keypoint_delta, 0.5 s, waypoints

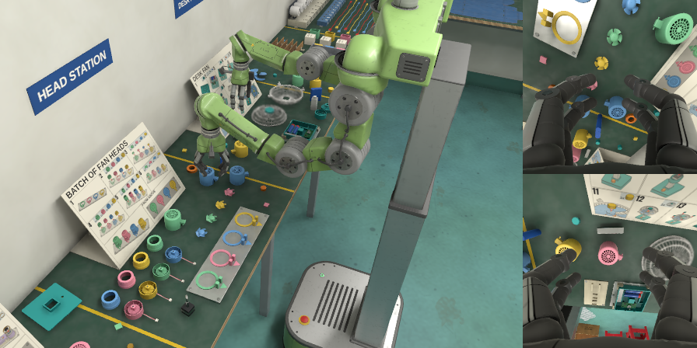R -57 1014 1690, 0 100 0, 23 0 97, 85, tips 19 -51 147, 18 51 147, -18 51 147, -18 -50 147. L -139 1021 1244, 0 100 0, -100 0 -8, 36, tips 18 26 146, 18 -26 147, -18 -26 147, -18 26 147. Base. Camera 1197, 2 64 77, 100 -3 0

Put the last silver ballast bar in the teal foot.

R498574502499501495501501504i500500500m500501500r500500500 L498564500497500500506500500t500500500i500500500m500500500r500500500 B500500500
